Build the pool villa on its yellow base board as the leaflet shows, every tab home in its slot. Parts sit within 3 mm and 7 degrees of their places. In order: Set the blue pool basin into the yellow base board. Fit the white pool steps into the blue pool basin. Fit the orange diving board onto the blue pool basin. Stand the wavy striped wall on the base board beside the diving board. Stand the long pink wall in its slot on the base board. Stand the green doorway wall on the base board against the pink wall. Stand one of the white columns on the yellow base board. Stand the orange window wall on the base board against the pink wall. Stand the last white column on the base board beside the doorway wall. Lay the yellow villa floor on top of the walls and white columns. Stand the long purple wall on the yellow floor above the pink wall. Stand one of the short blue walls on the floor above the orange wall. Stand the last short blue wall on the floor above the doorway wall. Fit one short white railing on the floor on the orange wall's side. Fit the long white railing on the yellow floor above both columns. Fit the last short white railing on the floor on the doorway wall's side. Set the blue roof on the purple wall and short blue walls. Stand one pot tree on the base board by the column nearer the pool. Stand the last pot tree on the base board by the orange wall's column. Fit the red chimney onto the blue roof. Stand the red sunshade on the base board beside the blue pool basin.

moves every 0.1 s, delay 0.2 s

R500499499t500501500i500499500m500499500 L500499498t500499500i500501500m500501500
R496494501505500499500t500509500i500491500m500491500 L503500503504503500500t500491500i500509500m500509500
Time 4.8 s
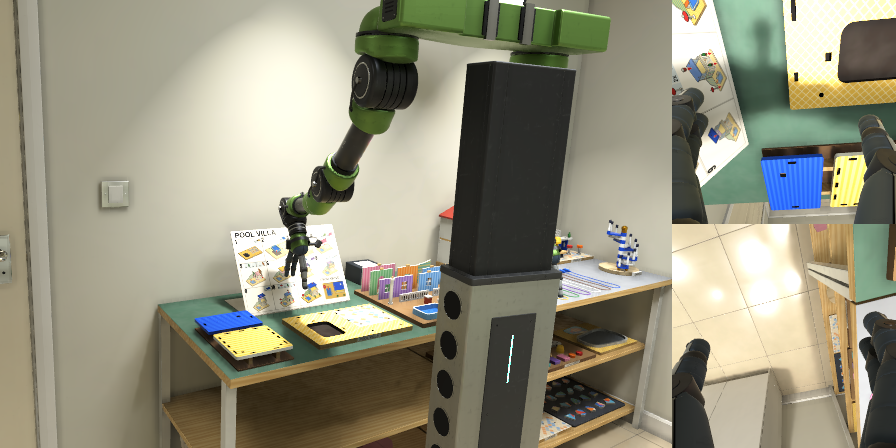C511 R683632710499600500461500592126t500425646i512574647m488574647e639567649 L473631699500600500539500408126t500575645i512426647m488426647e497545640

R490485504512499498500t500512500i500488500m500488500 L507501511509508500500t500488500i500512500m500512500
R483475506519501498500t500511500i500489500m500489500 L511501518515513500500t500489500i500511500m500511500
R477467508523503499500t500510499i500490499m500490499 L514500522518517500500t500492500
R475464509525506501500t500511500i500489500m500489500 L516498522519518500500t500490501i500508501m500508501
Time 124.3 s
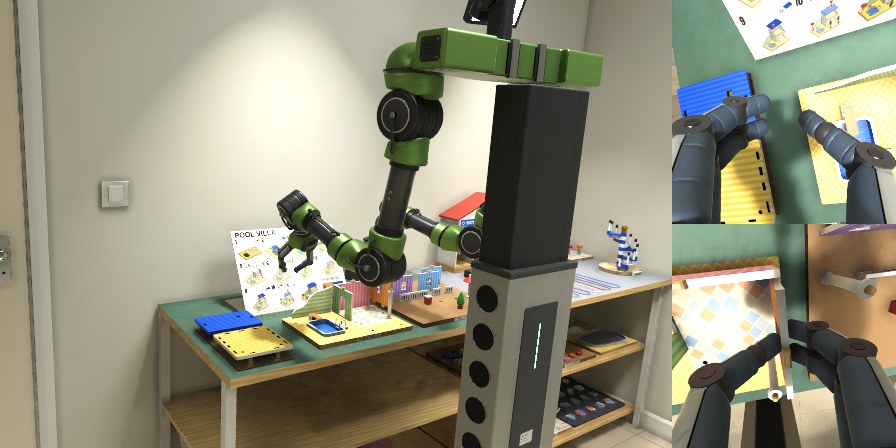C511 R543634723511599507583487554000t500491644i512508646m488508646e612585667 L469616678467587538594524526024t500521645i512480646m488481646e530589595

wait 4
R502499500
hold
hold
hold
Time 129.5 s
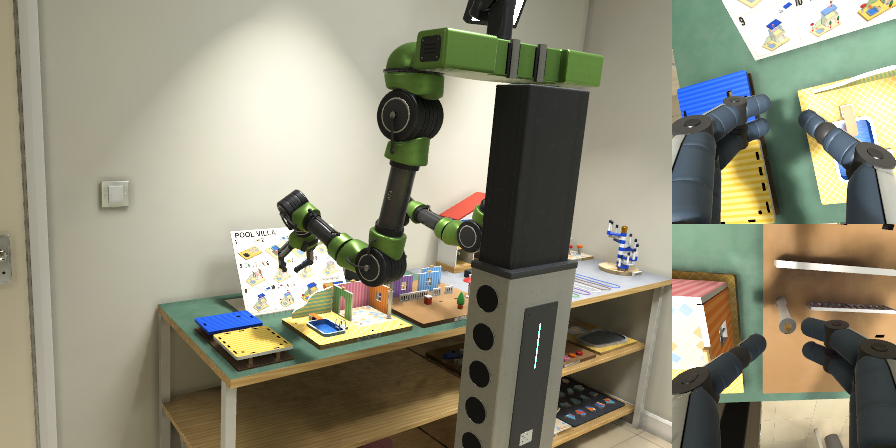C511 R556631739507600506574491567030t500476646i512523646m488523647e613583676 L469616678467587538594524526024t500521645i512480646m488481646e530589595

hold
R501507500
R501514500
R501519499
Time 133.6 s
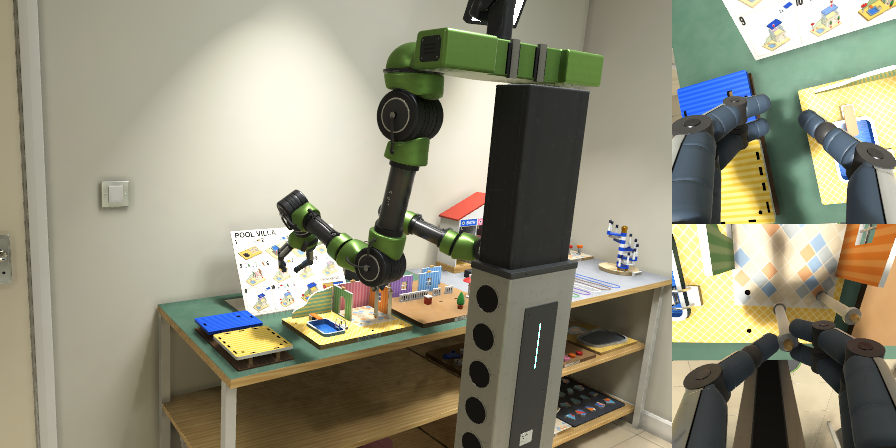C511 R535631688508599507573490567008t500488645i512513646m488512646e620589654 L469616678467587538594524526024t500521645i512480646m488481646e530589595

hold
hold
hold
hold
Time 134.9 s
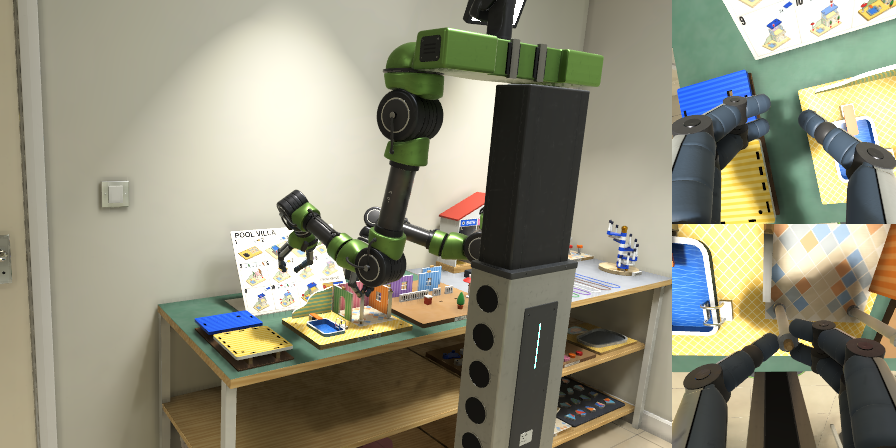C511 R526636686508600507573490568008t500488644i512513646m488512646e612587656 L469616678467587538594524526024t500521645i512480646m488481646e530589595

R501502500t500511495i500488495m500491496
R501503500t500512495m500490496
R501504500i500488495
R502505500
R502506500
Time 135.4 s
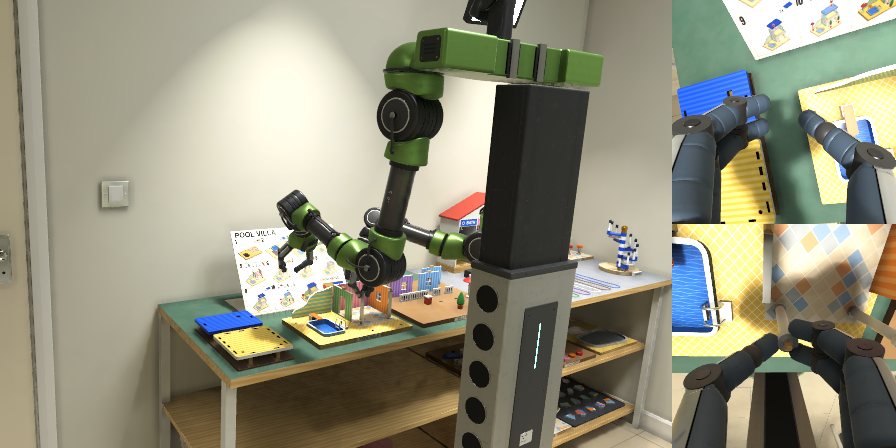C511 R526637686507600507573490568007t500488644i512512646m488511646e612587656 L469616678467587538594524526024t500521645i512480646m488481646e530589595

R502507500
hold
hold
hold
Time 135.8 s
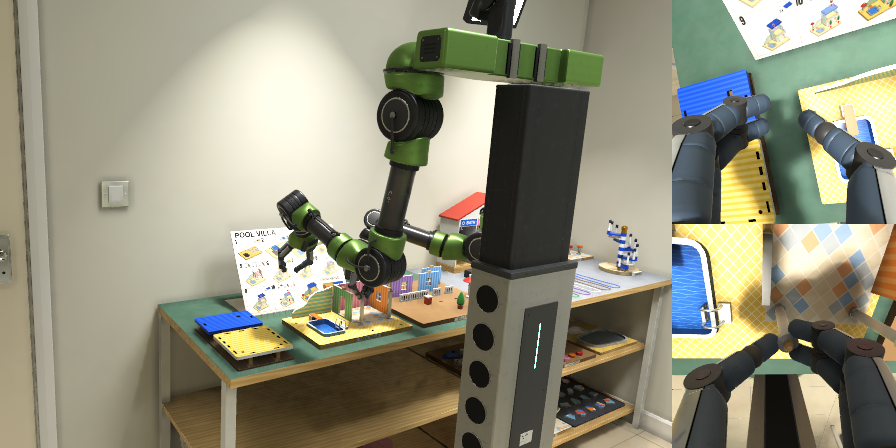C511 R526638686507600507573490568006t500488644i512512646m488511646e612587656 L469616678467587538594524526024t500521645i512480646m488481646e530589595

hold
hold
R501500499 L497506494498497494500
R501499499t500509497i500491497m500493498 L493514489495494488500
Rt500503499i500497499m500498499 L490520484493492482500
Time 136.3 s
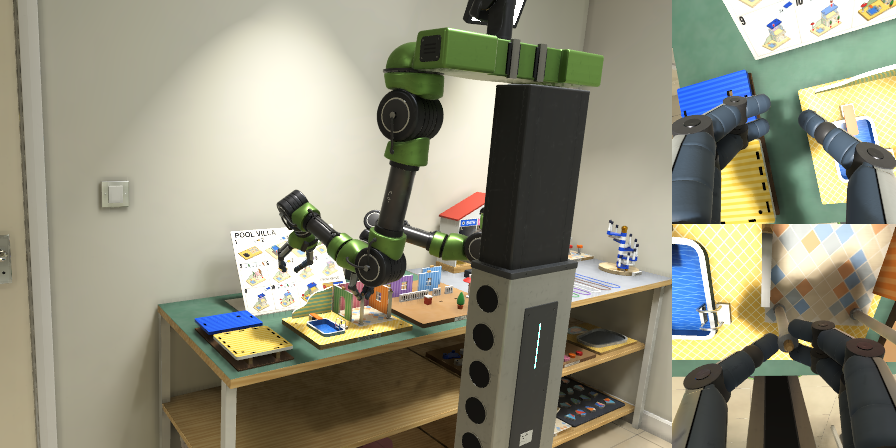C511 R526639686507600507573490568006t500488644i512512646m488511646e613587656 L469616678467587538594524526024t500521645i512480646m488481646e530589595

Rt500499500i500501500m500501500 L488523482493491480500
Rt500498500i500502500m500502500 L488523481494490479500
Rt500497500i500503500m500503500 L488524481494490478500
Rt500496500i500504500m500504500 L489523481496489478500
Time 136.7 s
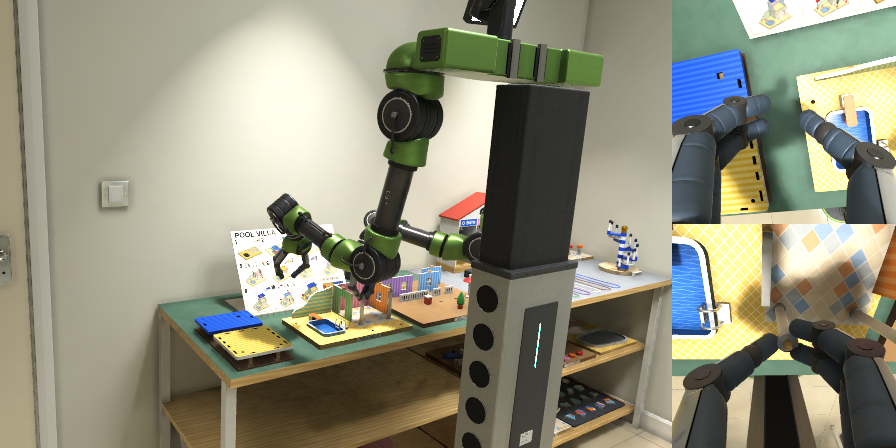C511 R526639686507600507573490568009t500487645i512513646m488512646e612587656 L466621674478593531594512532024t500521645i512480646m488481646e526588598

Rt500493500i500507500m500508500 L489523481497488479500
Ri500505500 L490522482498487479500
R501497499 L489522482499487479500
R500485499t500498501m500502501 L490522483500488479500
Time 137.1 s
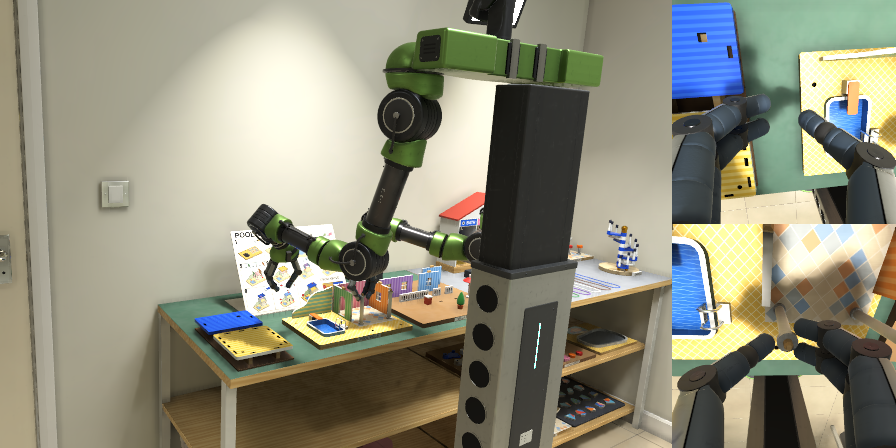C511 R526639686507600507573490568018t500482645i512518646m488517646e613587656 L462629669497597524591493542024t500521645i512480646m488481646e519587600

R499472499500500501500 L490521483500489480500
R490465499498501503500 L493515487500492485500
R480467499494503506500
R466482498490506510500t500504499i500497500m500497499
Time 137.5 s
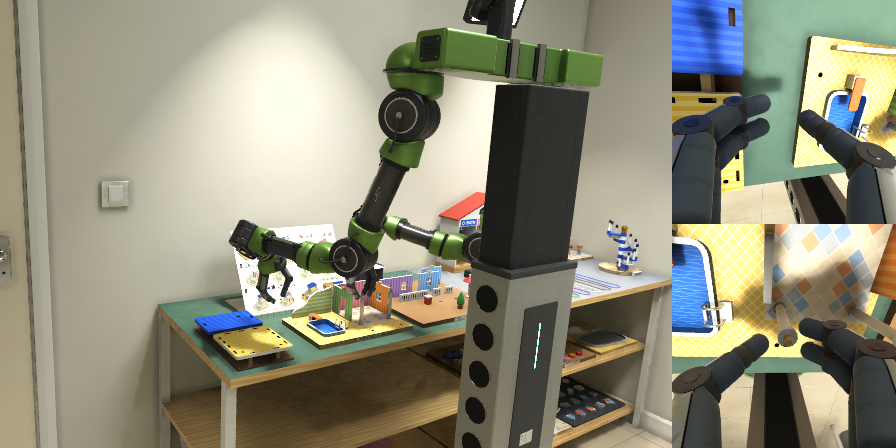C511 R526636686507600507573490568026t500478645i512521646m488522647e612587656 L459636664516596523581474553024t500521645i512480646m488481646e513585600

R454497498487508514500t500501500i500499500m500498500
R446513497485509517500m500499500
R443522497484509519500
R445526497485510519500
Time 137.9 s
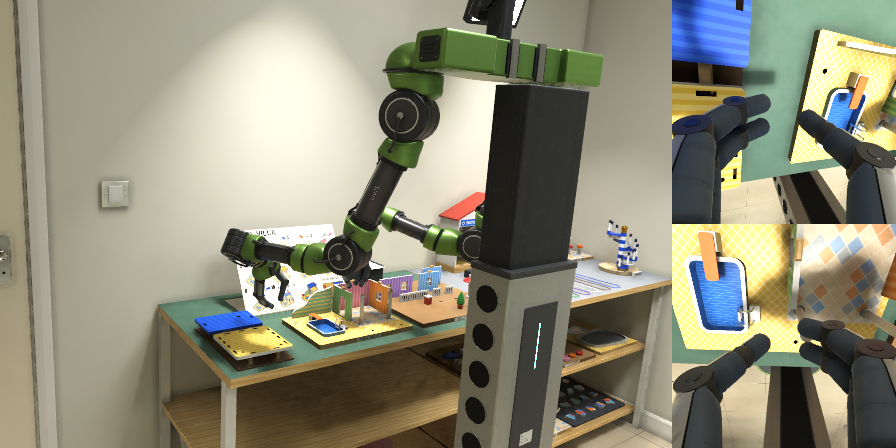C511 R517629686499600499576501565023t500480645i512520646m488520646e608586659 L458638662522595523576468557024t500521645i512480646m488481646e510584601

R450526497486509518500
R465519498490507514500
R480511499
hold
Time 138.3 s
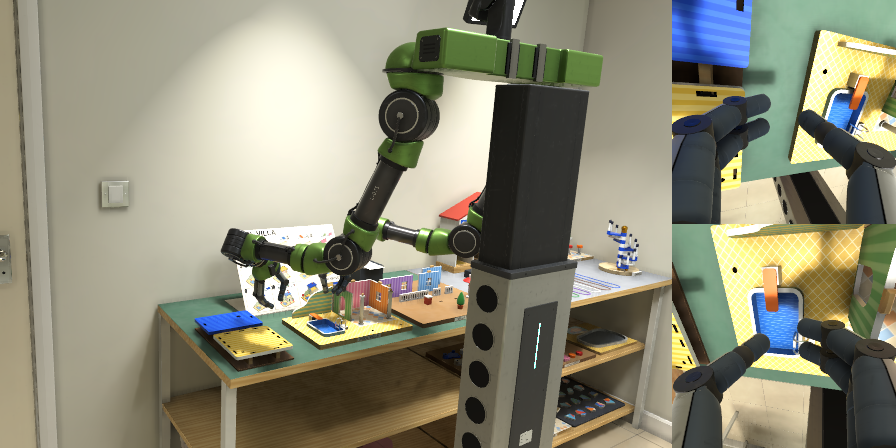C511 R499635685479597485579526555024t500479646i512520646m488520647e602583662 L458638662522595523576468557024t500521645i512480646m488481646e510584601

hold
R501500499
hold
hold
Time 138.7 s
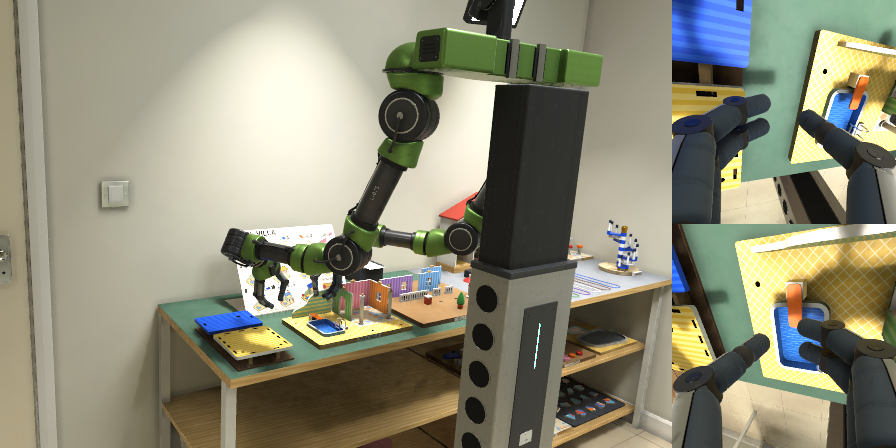C511 R494638685472594481579534551024t500479646i512520646m488520647e600582664 L458638662522595523576468557024t500521645i512480646m488481646e510584601

hold
B499503500
B495512500
B490524500
B484537500
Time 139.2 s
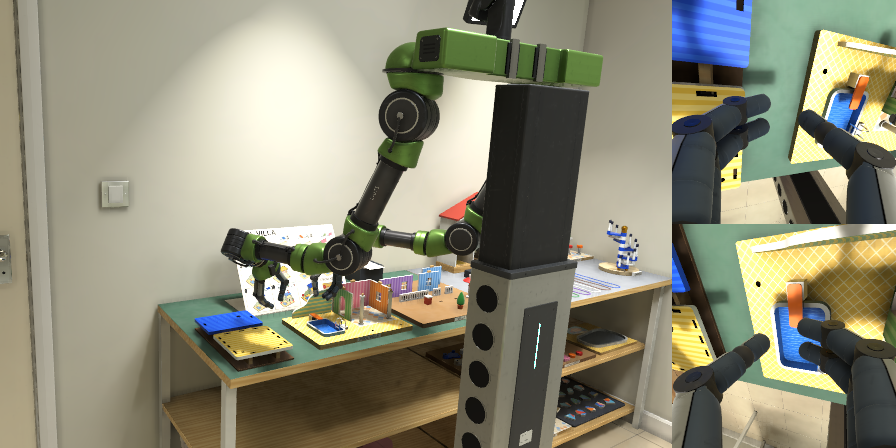C511 R494638685471594481579534551024t500479646i512520646m488520647e600582663 L458638662522595523576469557024t500521645i512480646m488481646e510584600

B480547500
B476555500
B475558500
B475558499
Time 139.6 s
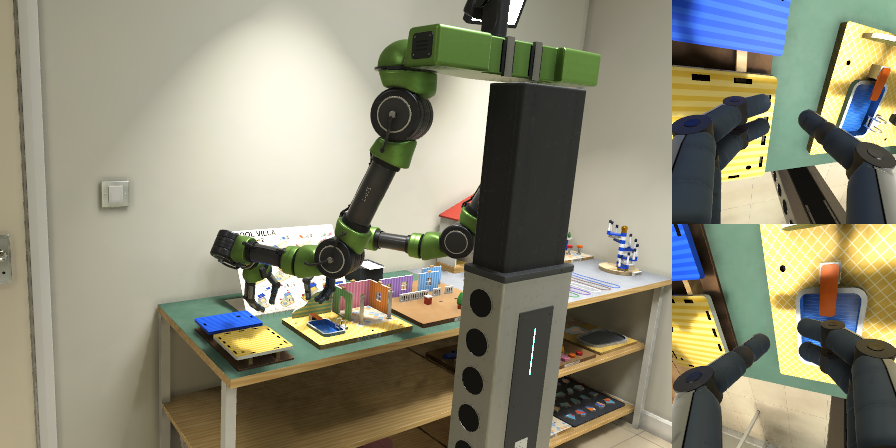C511 R486638673471594481579535551024t500479646i512520646m488520647e592582651 L450638650522595523576469557024t500521645i512480646m488481646e502584588

B478554499
B480548500
B484538500
B489526500
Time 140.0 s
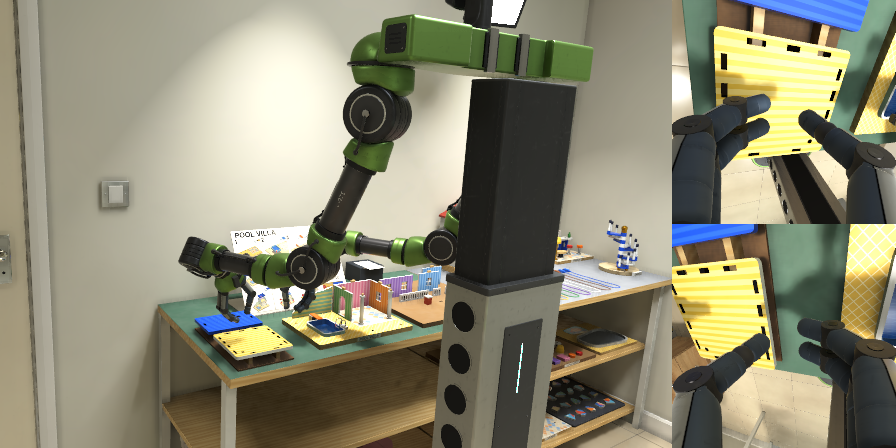C511 R471638651471594481579534551024t500479646i512520646m488520647e578582630 L435638628522595523576468556024t500521645i512480646m488481646e487584567

B495513500
hold
hold
hold
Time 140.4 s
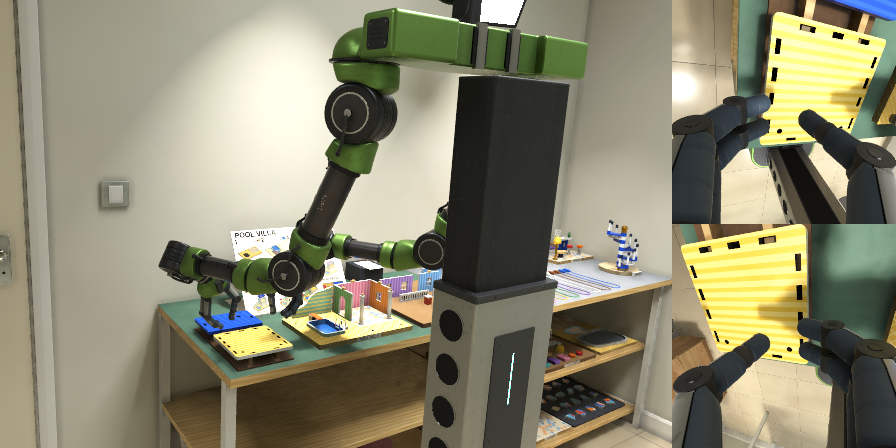C511 R464638640471594482579534551024t500479646i512520646m488520647e570582619 L428638617522595523576468556024t500521645i512480646m488481646e480584556

hold
hold
hold
hold
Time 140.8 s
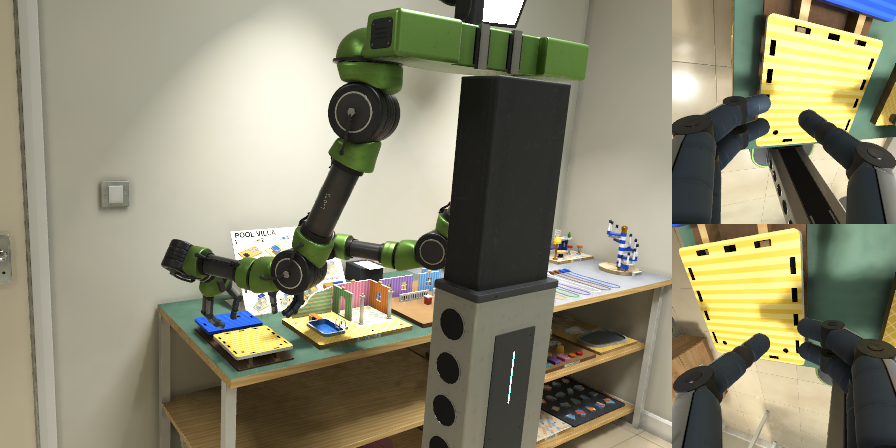C511 R465638641471594481579535551024t500479646i512520646m488520647e570582619 L429638618522595523576469557024t500521645i512480646m488481646e480584557

hold
hold
R502509501 L502509501499503499500
R502519501 L501519502499505497500
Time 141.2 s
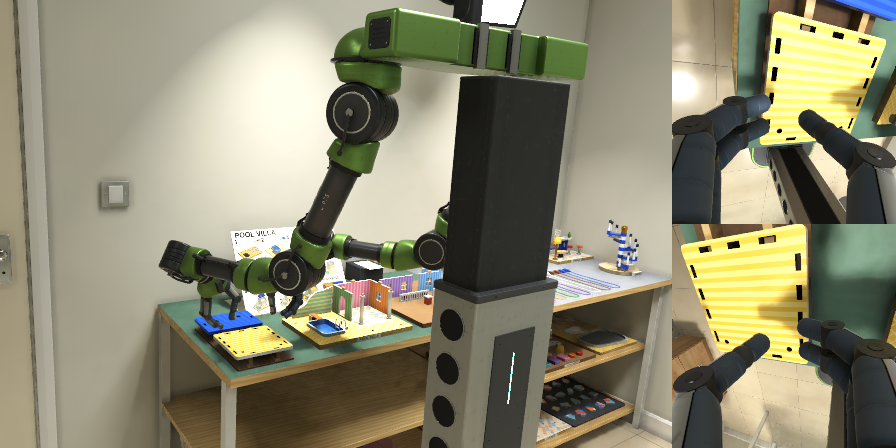C511 R464638640471594481579534551024t500479646i512520646m488520647e570582619 L428638617522595523576468556024t500521645i512480646m488481646e480584556

R501527501 L500526502498507496500
R501528502 L501527502498507495500
R501521502 L501520501
hold
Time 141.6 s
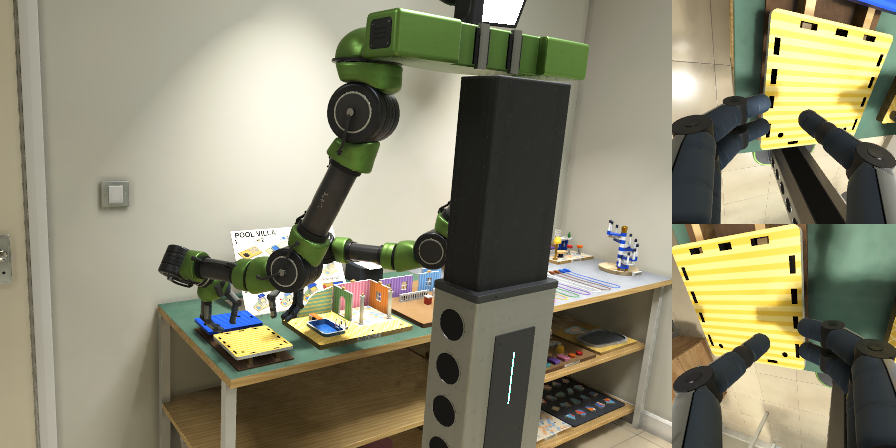C511 R464642641471594481579534551024t500479646i512520646m488520647e570582620 L428643618525594521578467554024t500521645i512480646m488481646e477582558

hold
hold
hold
hold
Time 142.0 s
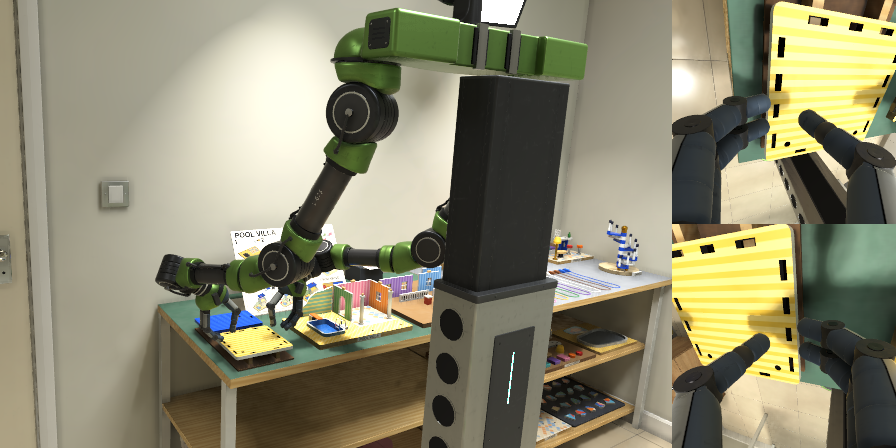C511 R464648642471594481579534551024t500479646i512520646m488520647e569581620 L428648618529594519579466551024t500521645i512480646m488481646e473580560

R500506499 L500506500
R500512499 L500512500
R500516498 L500517500
R500517498 L501517499
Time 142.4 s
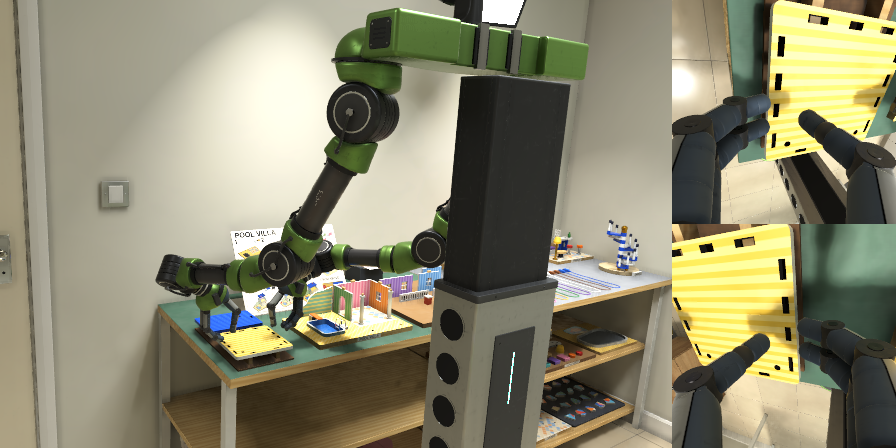C511 R464648641471594481579534551024t500479646i512520646m488520647e568581620 L428648618529594519579466551024t500521645i512480646m488481646e473580560

R500514498 L502515500
R500511498 L503511500
R498507497 L505507502
R496504496 L507503504
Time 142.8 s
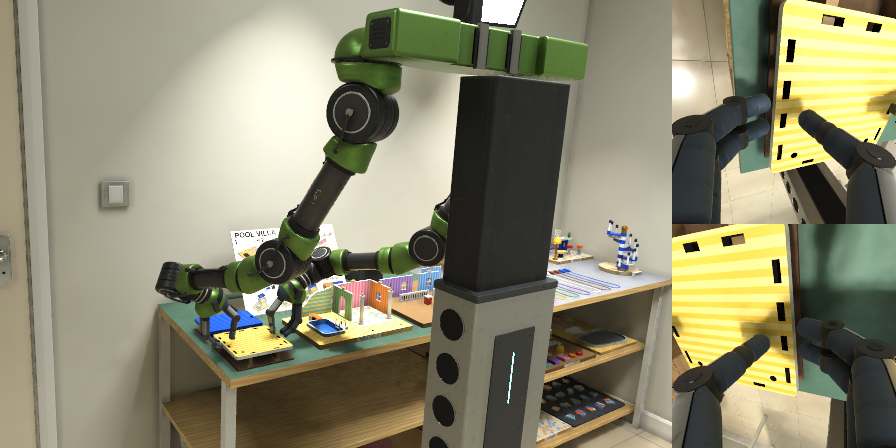C511 R464653641471594481579534551024t500479646i512520646m488520647e567580621 L428653618529594519579466551024t500521645i512480646m488481646e471579561

R494501495 L509501505
R493500494 L510500506
R495499495 L508499504
Li500501500
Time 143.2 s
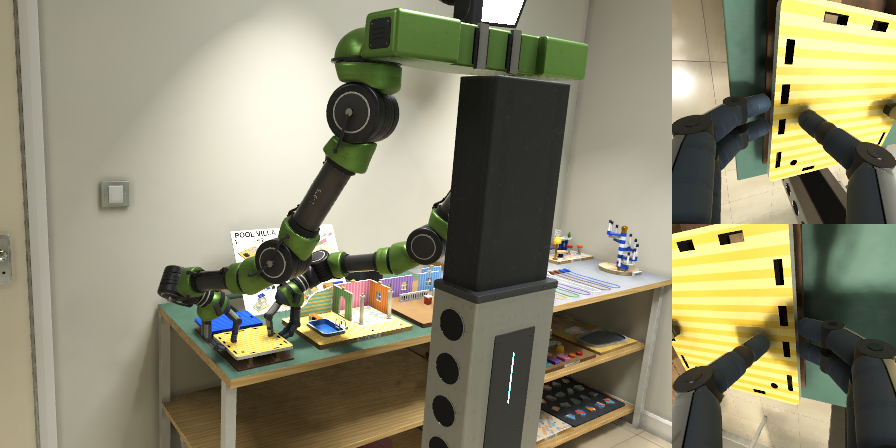C511 R462655640471594481579534551024t500479646i512520646m488520647e565580621 L430655619529594519579466551024t500521645i512480646m488481646e472579562

R498498497 L505499501500501500500
R499496498i500496500m500496499 L504497501i500504500m500504500
R499494498500500501500i500495500m500495499 L504495501i500505500m500505500
R499491499i500494499m500494499 L504492501i500506499m500506499
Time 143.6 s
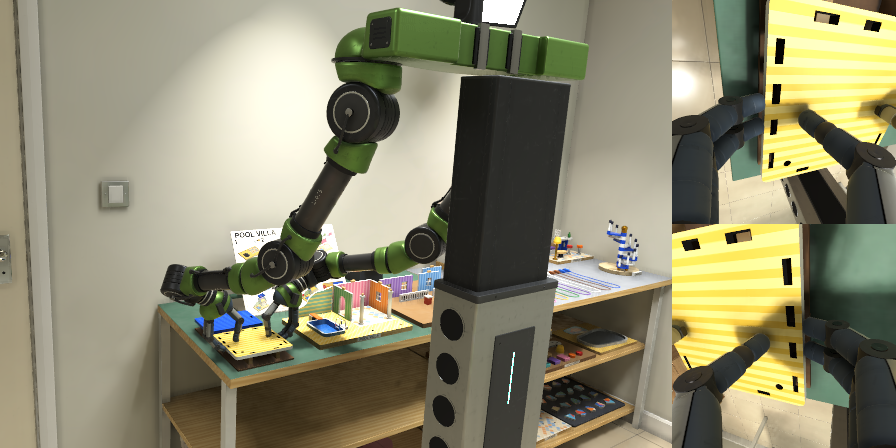C511 R461655639472594481579534551027t500479646i512524647m488524647e564579621 L431655620528594518579466551028t500521645i512476647m488476647e473580562

R500487499i500493499m500493499 L504488500i500508499m500508499
R500484499i500492498m500492498 L504485500i500509498m500509498
R500486498i500491498m500491498 L504487500i500510498m500510498
Ri500490498m500490498
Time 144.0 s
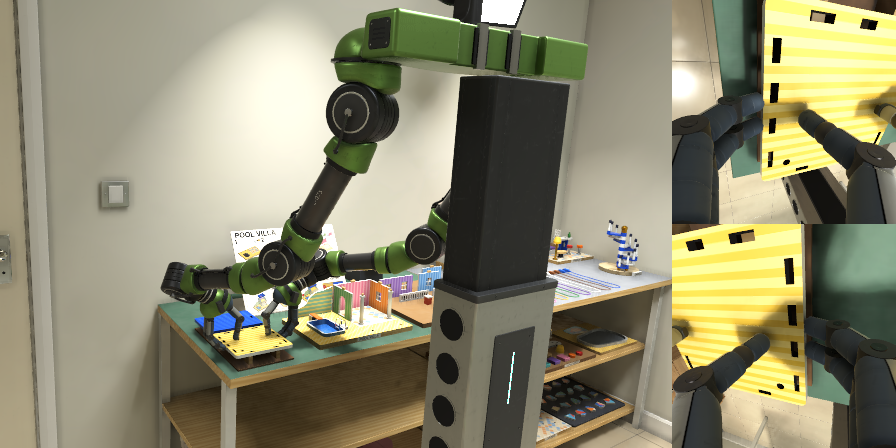C511 R461654639471594482579534551028t500479646i512524648m488525648e565580621 L431653620528594518580467551029t500521645i512475648m488475648e474580561

Ri500489497m500489497 Li500510497m500510497
Ri500489497m500489497 Li500511497m500510497
Ri500488497m500488497 Lm500511497
Ri500488497m500488497 Li500511497m500511497
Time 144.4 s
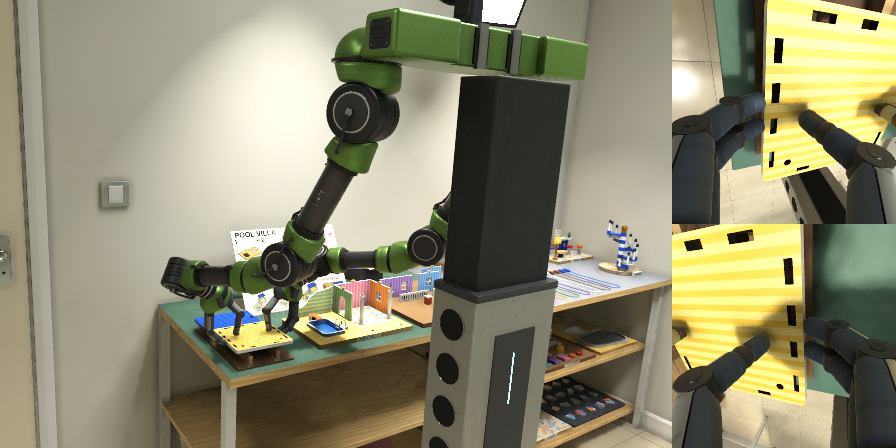C511 R461651639471594482579534551027t500479646i512524648m488524647e566580620 L431650620528594518580467551027t500521645i512477648m488477648e475581561

R501496500i500487497m500487497 L506499502i500512496
R508490507i500487496m500487496 L514493510m500512496
R518483517 L525486520i500512496
R528475528 L536477531500500499500i500512496m500512496
R536469535i500488496m500488496 L544472539
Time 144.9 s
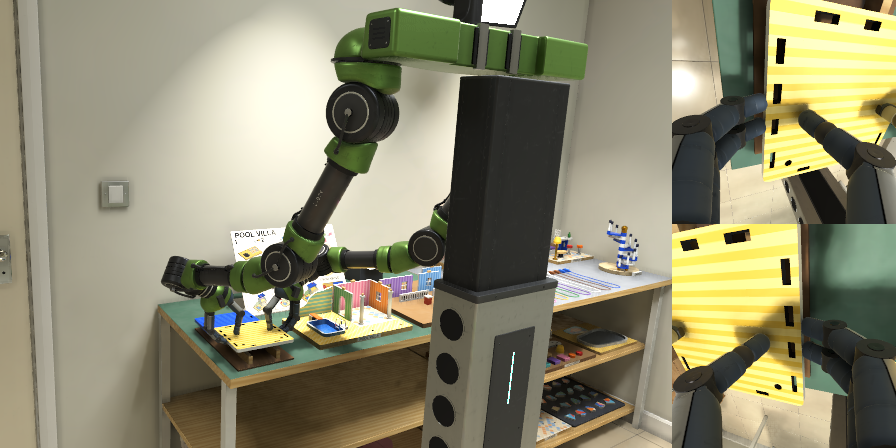C511 R463650640472594482579534551025t500479646i512522647m488521647e566580620 L431649621528594518580467551026t500521645i512478647m488478647e475581561

R540466540499500500500 L548468544i500512496m500512496
R542465541i500487496m500487496 L550467546500500498500
R543465542 L551467546i500513497m500512497
R543466542499500500500 L552468546m500513497
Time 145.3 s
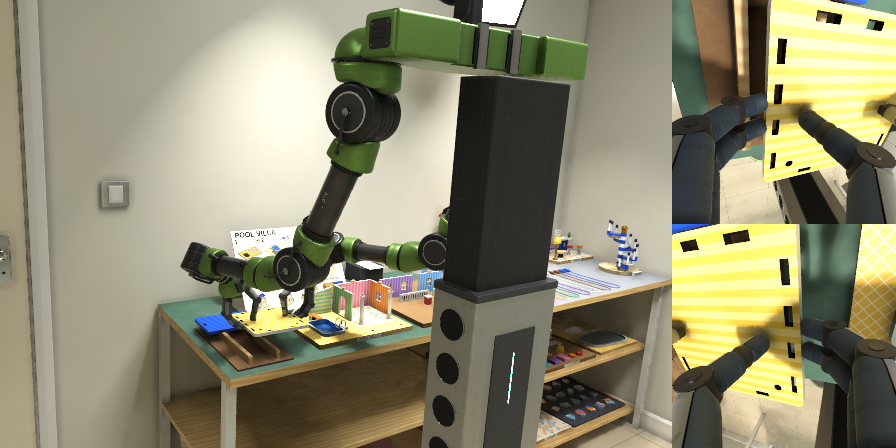C511 R474642651471594482579534551025t500479646i512521647m488521647e574583621 L443641631527595517580468551025t500521645i512479646m488479646e482583561

R544468543 L553470547
R545472544498500499500i500487496m500487496 L554473548500500498500
R547476545 L555477550
R547481546m500486496 L555482551500500497500i500514496m500514496
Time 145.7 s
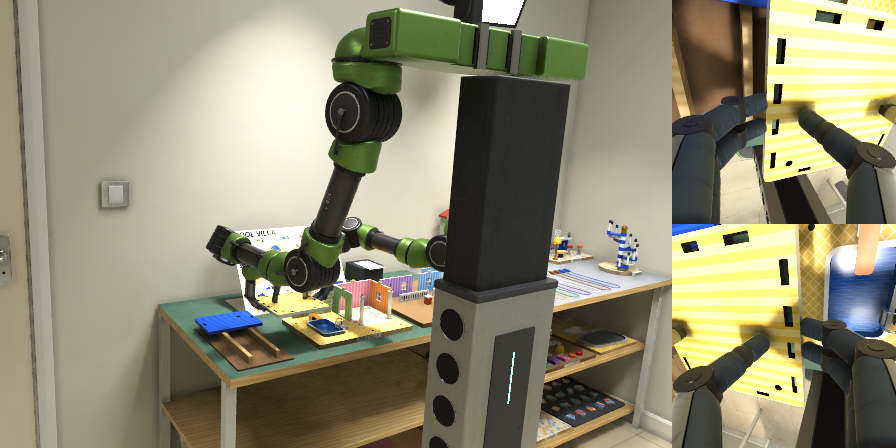C511 R488632664472594481580534550025t500479646i512521647m488521647e580585623 L457632644528595517579468552025t500521645i512479647m488479647e488584564

R548486547499499500500 L556487551
R548491547499499500500i500486496 L556492551
R549494547 L557495552i500515495
R549497547498500500500 L557497552501500498500m500515495
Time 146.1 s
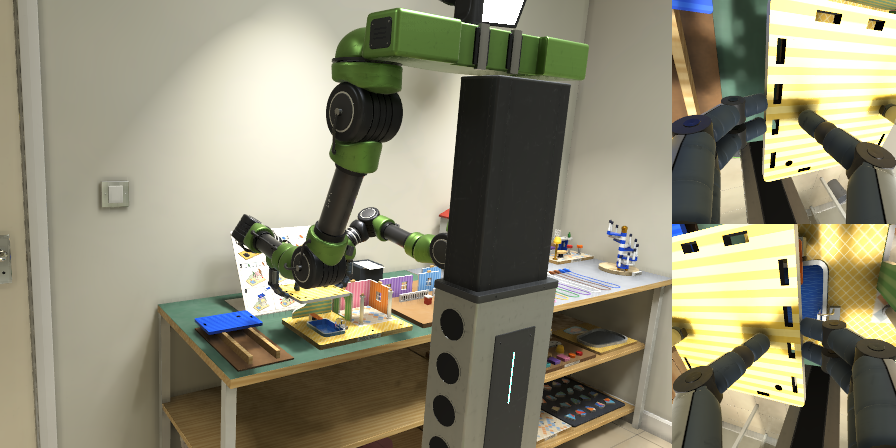C511 R503627678473594480580533550025t500479646i512521647m488521647e583584627 L472627658529594515579467552025t500521645i512479647m488479647e491584568

R549498547 L557498552
R548499547498500499500m500485496 L557499552500500498500
R548499547m500485495 L557498552
R548499546 L557499552i500515496
